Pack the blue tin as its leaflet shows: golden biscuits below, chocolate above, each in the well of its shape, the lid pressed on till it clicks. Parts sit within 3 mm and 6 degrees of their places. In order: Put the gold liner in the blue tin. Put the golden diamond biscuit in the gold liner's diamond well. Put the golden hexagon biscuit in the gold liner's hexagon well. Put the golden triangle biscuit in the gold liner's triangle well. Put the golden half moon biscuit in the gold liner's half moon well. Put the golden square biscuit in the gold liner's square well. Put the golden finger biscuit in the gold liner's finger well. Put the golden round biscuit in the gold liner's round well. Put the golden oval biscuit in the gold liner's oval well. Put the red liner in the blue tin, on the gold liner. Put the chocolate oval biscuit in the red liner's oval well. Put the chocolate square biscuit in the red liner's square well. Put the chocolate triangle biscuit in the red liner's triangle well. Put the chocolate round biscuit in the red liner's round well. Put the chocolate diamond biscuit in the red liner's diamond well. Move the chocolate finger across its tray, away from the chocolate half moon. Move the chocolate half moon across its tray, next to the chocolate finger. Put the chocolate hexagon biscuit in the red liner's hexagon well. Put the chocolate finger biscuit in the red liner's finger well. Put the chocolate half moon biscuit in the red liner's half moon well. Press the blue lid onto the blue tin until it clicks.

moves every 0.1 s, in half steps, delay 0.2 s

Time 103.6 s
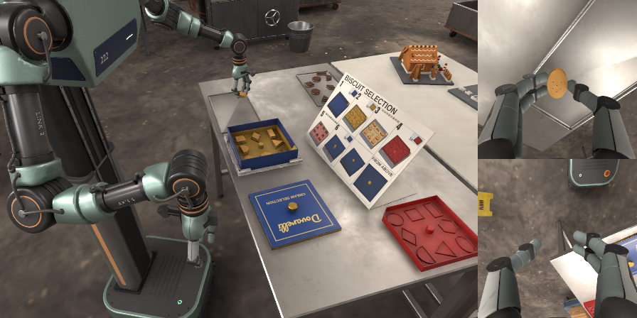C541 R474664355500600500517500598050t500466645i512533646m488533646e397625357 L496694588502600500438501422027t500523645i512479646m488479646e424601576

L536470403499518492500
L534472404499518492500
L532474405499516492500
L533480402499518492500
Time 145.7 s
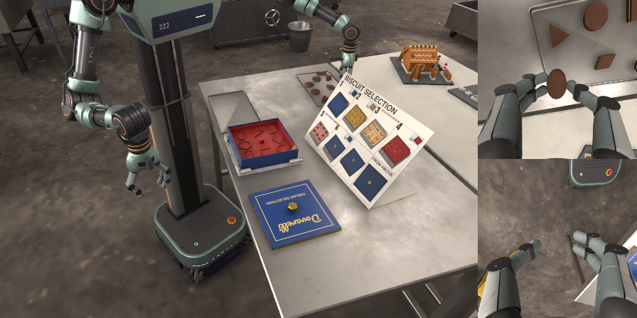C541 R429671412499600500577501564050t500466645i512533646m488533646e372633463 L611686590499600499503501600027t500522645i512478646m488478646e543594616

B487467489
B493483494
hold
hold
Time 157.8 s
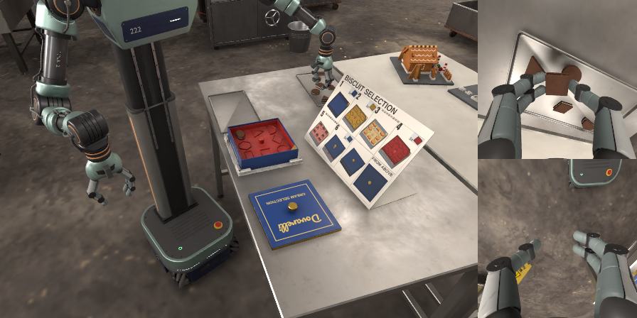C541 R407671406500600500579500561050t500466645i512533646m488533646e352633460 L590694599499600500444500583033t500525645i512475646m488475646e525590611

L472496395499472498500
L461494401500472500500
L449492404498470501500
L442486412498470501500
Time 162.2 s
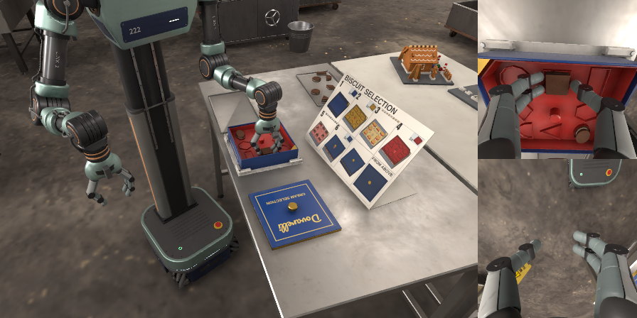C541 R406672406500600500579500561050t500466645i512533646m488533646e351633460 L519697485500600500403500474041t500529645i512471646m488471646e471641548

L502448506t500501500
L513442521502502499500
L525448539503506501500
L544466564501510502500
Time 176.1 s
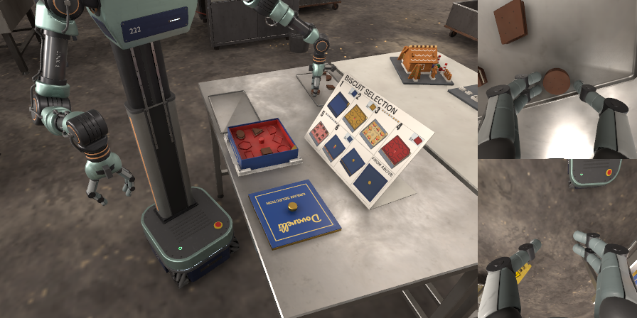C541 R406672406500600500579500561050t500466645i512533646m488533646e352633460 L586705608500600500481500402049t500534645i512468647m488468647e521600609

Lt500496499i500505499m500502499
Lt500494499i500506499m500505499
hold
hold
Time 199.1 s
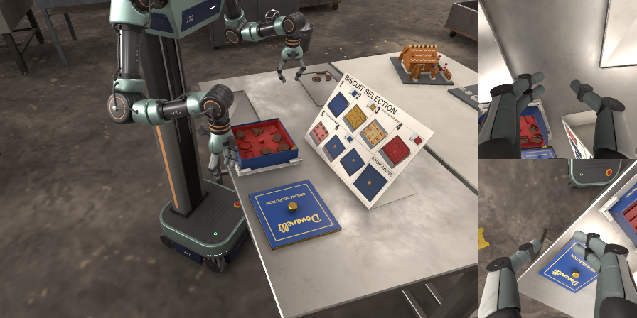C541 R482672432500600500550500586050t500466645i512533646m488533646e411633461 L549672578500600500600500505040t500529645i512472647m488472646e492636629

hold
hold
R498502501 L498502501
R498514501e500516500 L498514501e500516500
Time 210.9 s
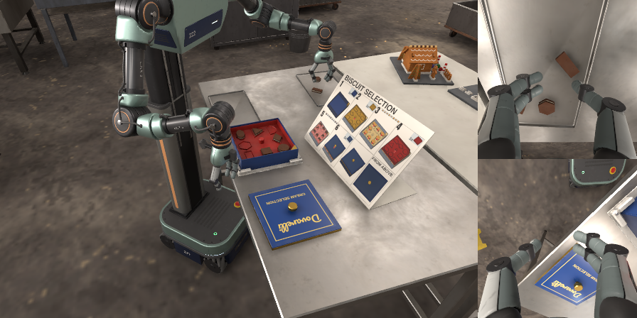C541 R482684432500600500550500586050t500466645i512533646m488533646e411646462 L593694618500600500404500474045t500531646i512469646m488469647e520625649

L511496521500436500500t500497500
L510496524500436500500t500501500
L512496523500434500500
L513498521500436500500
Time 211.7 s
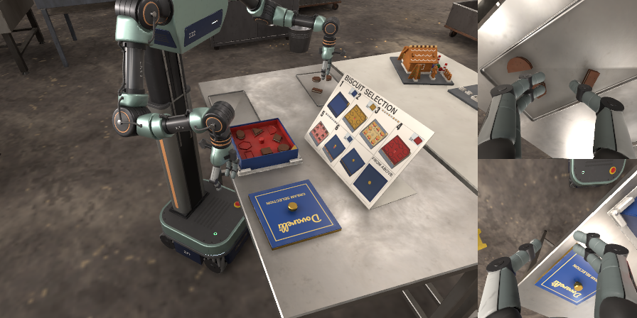C541 R482684432500600500550500586050t500466645i512533646m488533646e411646462 L600693628500600500469500405037t500528645i512473646m488473647e524623649

L511498521499436498500
L512498523500434500500
L512498523500436500500
L511500521502436499500
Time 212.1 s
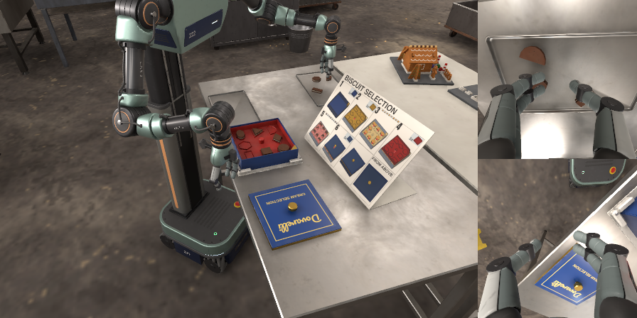C541 R482684432500600500550500586050t500466645i512533646m488533646e411646461 L603693633500600500518500402037t500528645i512473646m488473647e525622648

L511500521502434499500
L513502521500434500500
L513502521500438500500
L510504520500442500500
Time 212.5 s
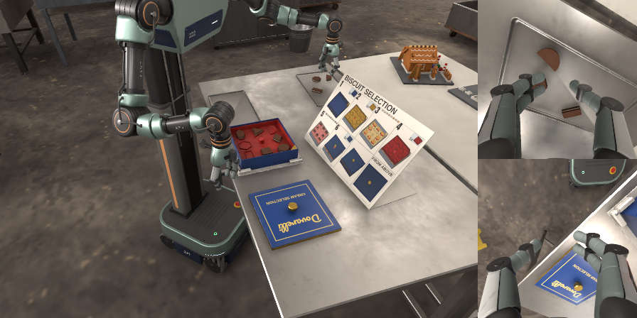C541 R482684432500600500550500586050t500466645i512533646m488533646e411646461 L606694638500600500562500422037t500528645i512473646m488473647e528621647

L507506517500448500500
L505508513502462499500
L504508509502474499500
L500504504500486500500
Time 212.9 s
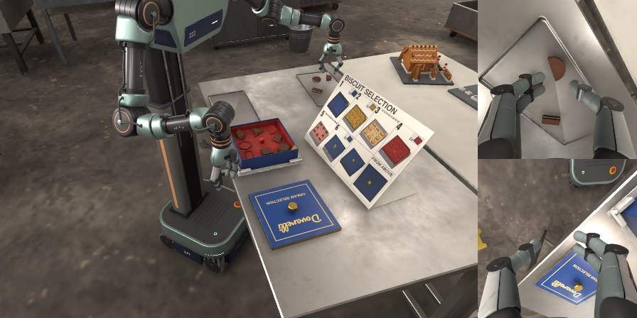C541 R482684432500600500550500586050t500466645i512533646m488533646e411646461 L609695642500600500590500456037t500528645i512473646m488473647e531621644

hold
hold
hold
hold
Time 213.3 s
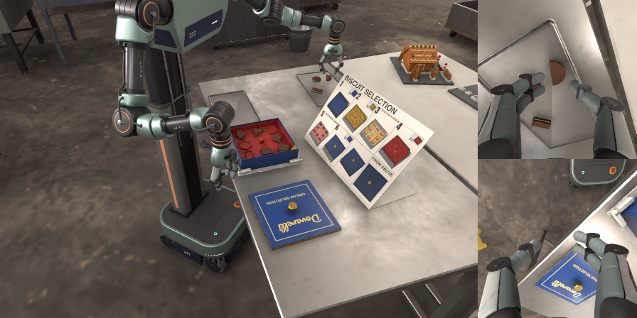C541 R482684432500600500550500586050t500466645i512533646m488533646e411646461 L609697643500600500595500467037t500528645i512473646m488473647e532621643

L497516499
L497532499
L497532499
L498522501
L497516499
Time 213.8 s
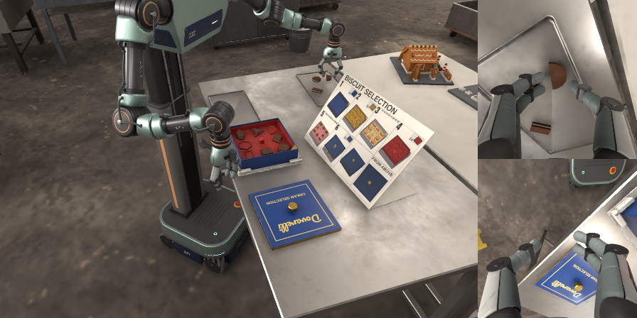C541 R482684432500600500550500586050t500466645i512533646m488533646e411646461 L609701643500600500595500467037t500528645i512473646m488473647e532623640

L498508501
L498502501
hold
Lt500497500i500503500m500504500
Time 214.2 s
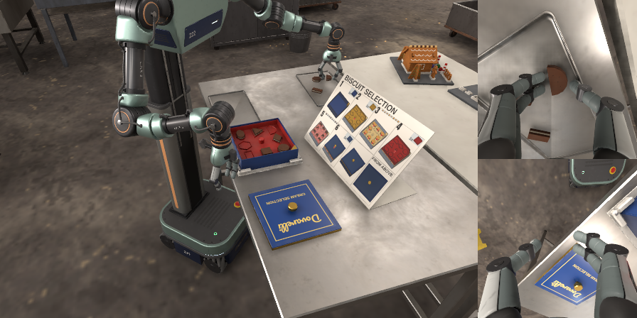C541 R482684432500600500550500586050t500466645i512533646m488533646e411646461 L610705643500600500595500467037t500528645i512473646m488473647e533624638

Lt500489500i500511500m500512500
Li500511500m500512500
Li500507500m500507500
Lt500499499i500501499m500500499
L497500499t500496497i500502498m500501498
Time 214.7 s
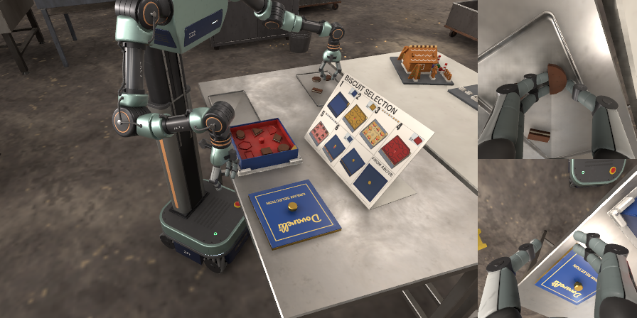C541 R482684432500600500550500586050t500466645i512533646m488533646e411646462 L610705643500600500594500467023t500521646i512480647m488481647e533624638

Lt500496498
Lt500493498i500506499m500505499
Lt500494499
L498494501
L497488499
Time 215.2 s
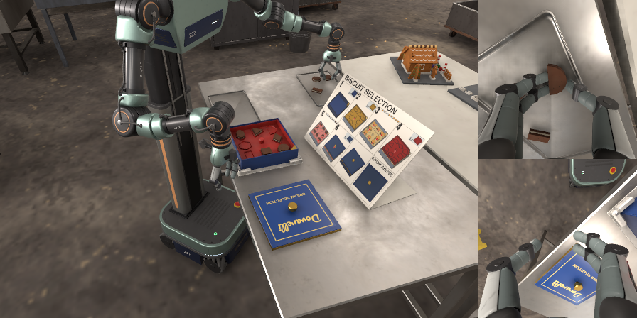C541 R482684432500600500550500586050t500466645i512533646m488533646e411646462 L610705643500600500594500467023t500520645i512479646m488481646e533624638

L497468497
L495454489500504500500
L489456459500512500500
L481468428500518500500
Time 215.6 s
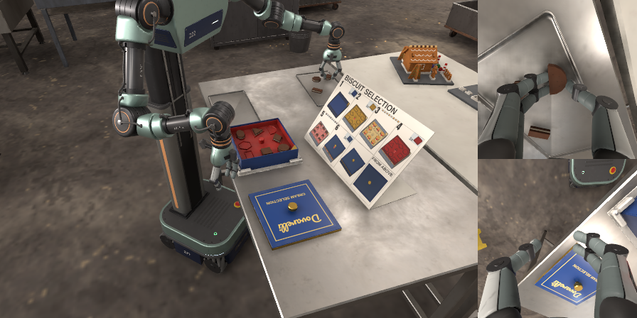C541 R483684432500600500550500586050t500466645i512533646m488533646e411646461 L609702642500600500594500467023t500520645i512480647m488482646e532623640

L476482410500522500500
L470492402500526500500
L464498402500526500500
L460498404500526500500
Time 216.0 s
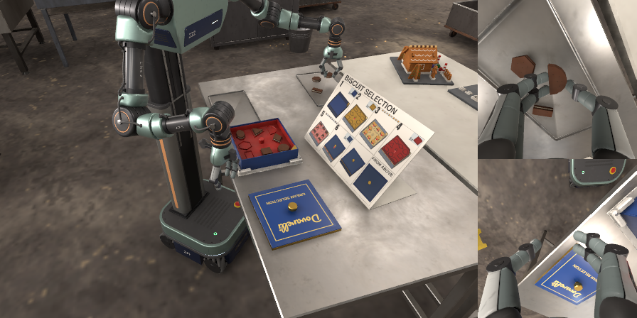C541 R482684433500600500550500586050t500466645i512533646m488533646e411646462 L606695629500600501590500456023t500520645i512480647m488482646e529625642

L459498407498526501500
L460500408498526501500
L464504418500524500500
L470510428500520500500
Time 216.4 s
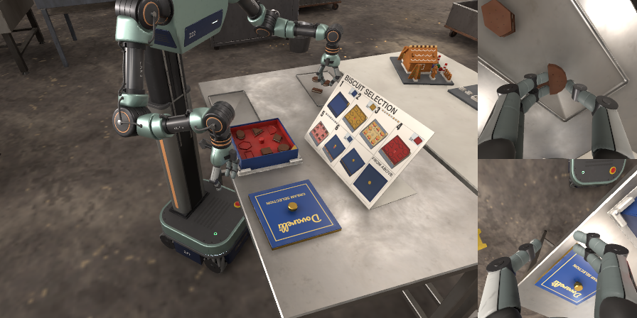C541 R482684432500600500550500586050t500466645i512533646m488533646e411646462 L599695608500600500579500439023t500520645i512480647m488482646e524633636

L480516452498514501500
L488518470498508501500
L494512490
hold
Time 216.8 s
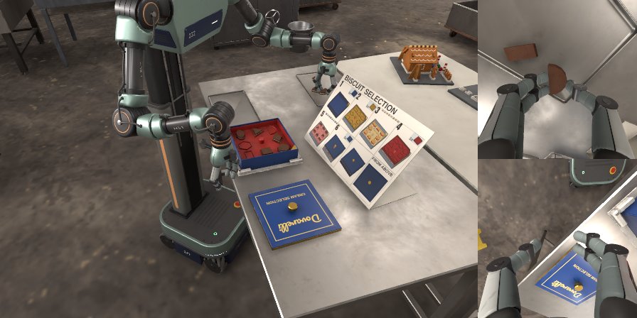C541 R482684432500600500550500586050t500466645i512533646m488533646e411646462 L592698593500600500569500428023t500520645i512480647m488482646e520640626

hold
L498498501
hold
L499510498
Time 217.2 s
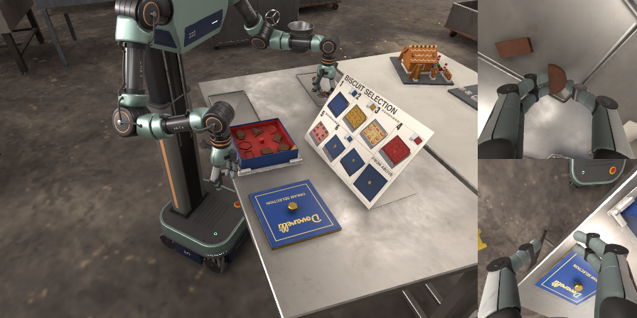C541 R482684432500600500550500586050t500466645i512533646m488533646e411646462 L592700591500600500568500427023t500520645i512480647m488482646e520641625

L498520501
L498522501
L498516501
L498508501
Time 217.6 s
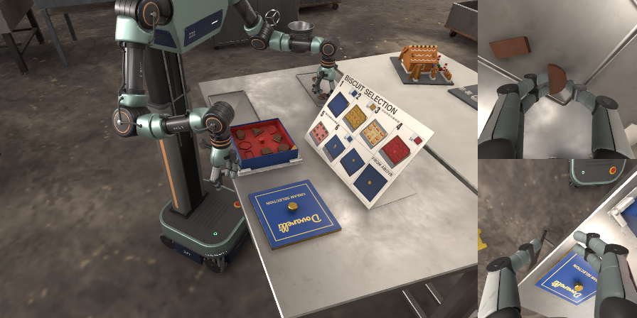C541 R482684432500600500550500586050t500466645i512533646m488533646e411646462 L592703591500600500568500427023t500520645i512480647m488482646e519642624

L498504501t500495499i500504499m500502500
Lt500498500i500501500m500501500
Lt500501500i500499500m500499500
Lt500502500i500498500m500498500
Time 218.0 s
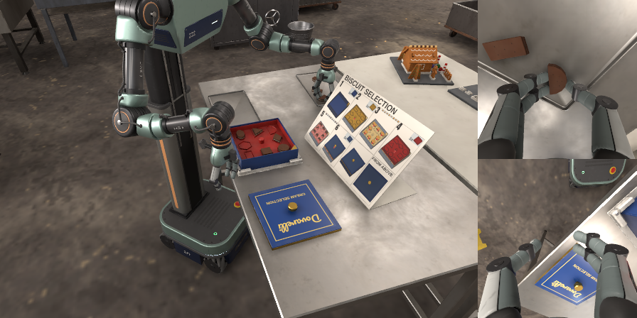C541 R482684432500600500550500586050t500466645i512533646m488533646e411646461 L592705591500600500568500427023t500520646i512480647m488481647e519642623

Lt500503500i500496500m500497500
Lt500504500i500495500m500496500
Lt500506500i500492500m500492500
Lt500505500i500492500
hold
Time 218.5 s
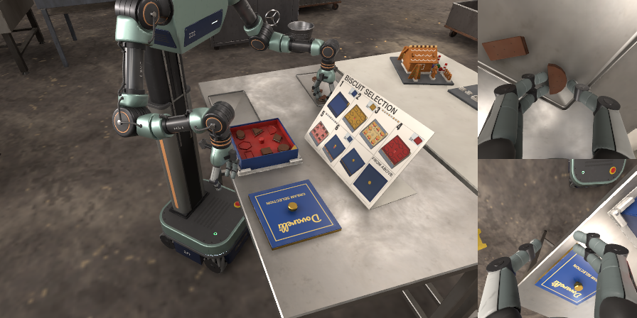C541 R482684432500600500550500586050t500466645i512533646m488533646e411646461 L592705591500600500568500427031t500525646i512476647m488478647e519642623

Li500496500
L499496503
L499474503500502500500
L499452507500504500500t500505500i500498500m500496500
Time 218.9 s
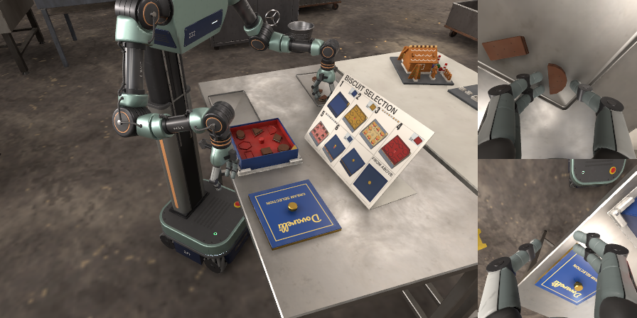C541 R482684432500600500550500586050t500466645i512533646m488533646e411646461 L592705591500600500568500427041t500529646i512469647m488472647e519642623

L498448531500516500500m500495500
L499458555500528500500
L501470565500534500500
L500484567500536500500
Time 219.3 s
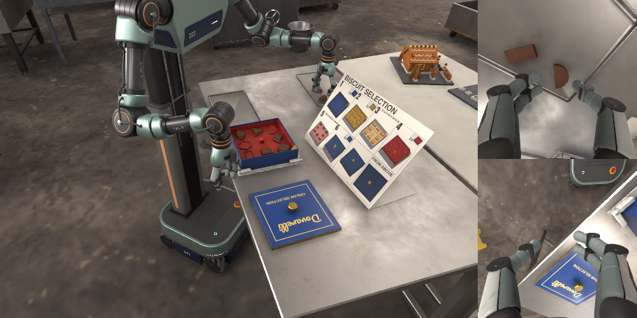C541 R482685432500600500550500586050t500466645i512533646m488533646e411646461 L592696595500600500562500421048t500533646i512467647m488469647e520640628

L499494565500536500500
L502496566500536500500
L501496565500536500500
L500498567500536500500
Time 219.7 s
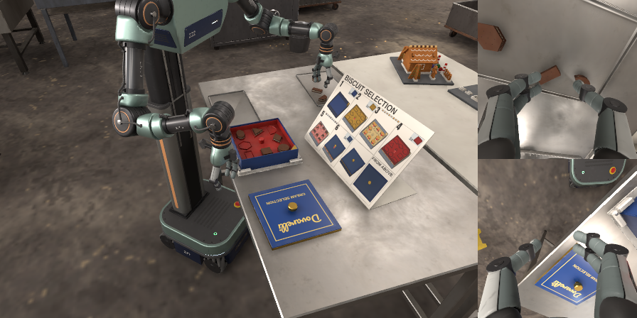C541 R482684432500600500550500586050t500466645i512533646m488533646e411646461 L592693609500600500538500408049t500533646i512467647m488467647e520631642

L498498568500536500500
L500498567500536500500
L500500567500534500500
L500500563500534500500
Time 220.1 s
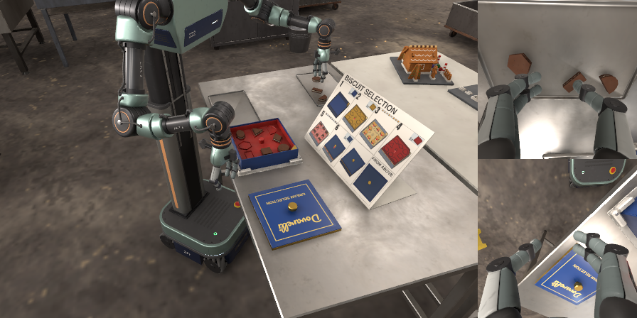C541 R482684432500600500550500586050t500466645i512533646m488533646e411646461 L593693624500600500512500401049t500533646i512467647m488467647e520622652

L500502558500532500500
L500506552500528500500
L498512538501520497500
L497514523501514497500
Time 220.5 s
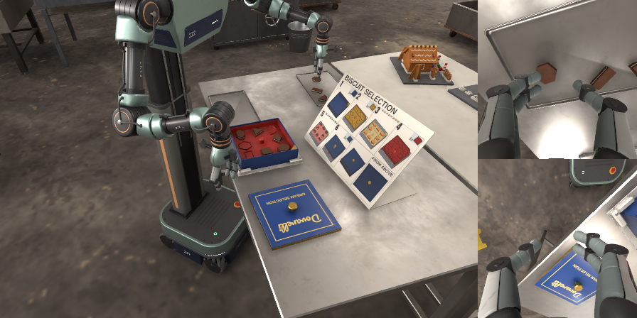C541 R482684432500600500550500586050t500466645i512533646m488533646e411646461 L593694637500600500487500401049t500533646i512467647m488467647e520614658

L496508512
L497502503500502500500
hold
hold
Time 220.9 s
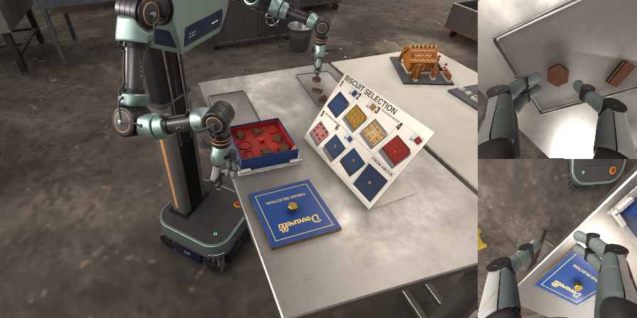C541 R482684432500600500550500586050t500466645i512533646m488533646e411646461 L593697642501600500478500402049t500533646i512467647m488467647e519613659

hold
hold
L497496499
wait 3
L497514499
L497532499
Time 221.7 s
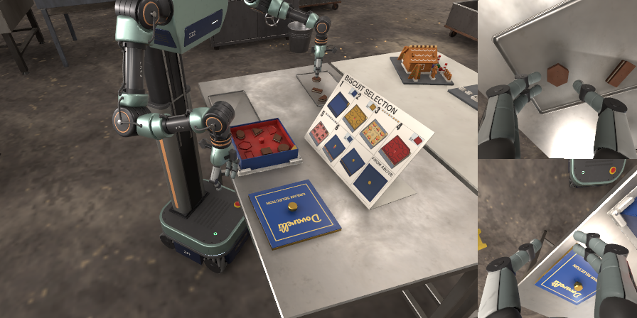C541 R482684432500600500550500586050t500466645i512533646m488533646e411646462 L593697642500600500478500402049t500533646i512467647m488467647e519613659

L499534498
L500526500
L498514501
L496508500
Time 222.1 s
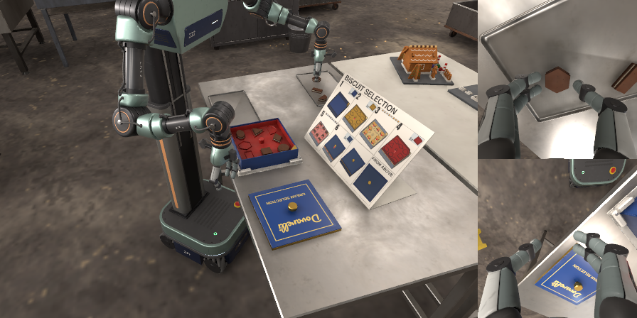C541 R482684432500600500550500586050t500466645i512533646m488533646e411646462 L593703642500600500478500402049t500533646i512467647m488467647e519618656

hold
hold
hold
Lt500494500i500509500m500509500
Li500511500m500511500
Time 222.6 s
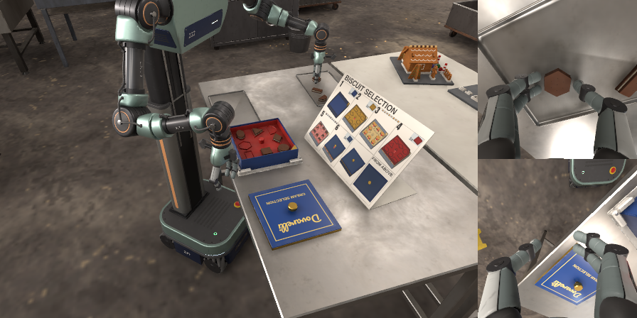C541 R482684432500600500550500586050t500466645i512533646m488533646e411646462 L593705642500600500478500402049t500533646i512467647m488467647e519620655

Lt500494500i500505500m500505500
Li500505500m500505500
Lt500495498i500502499m500502499
Lt500493498i500504499m500504499
hold
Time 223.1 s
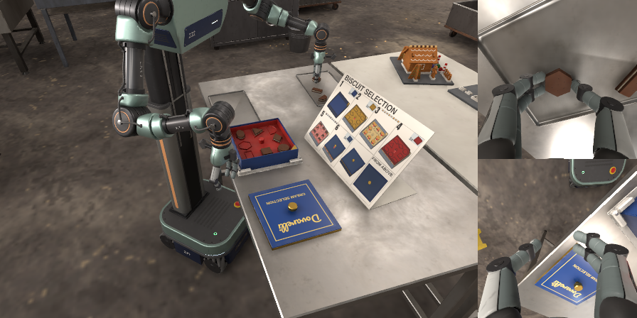C541 R482684432500600500550500586050t500466645i512533646m488533646e411646462 L593705642500600500478500402038t500529646i512474647m488474647e519620655

Li500505499m500505499
hold
L498494501
L497476499
L497452497
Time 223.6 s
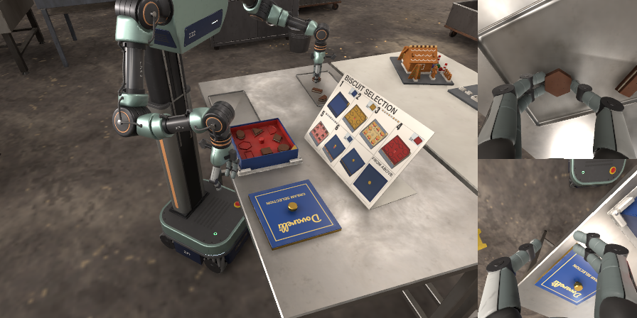C541 R482684432500600500550500586050t500466645i512533646m488533646e411646462 L593705642500600500478500402037t500528645i512474647m488474647e519620655

L483442481
L465442456
L449446434
L439454421
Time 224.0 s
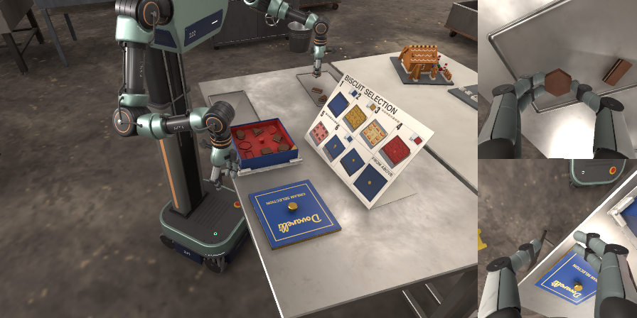C541 R483684433500600500550500586050t500466645i512533646m488533646e411646462 L591695639501600500478501402037t500528645i512474647m488474647e519613660

L436464418
L441472425
L452480437
L464488454
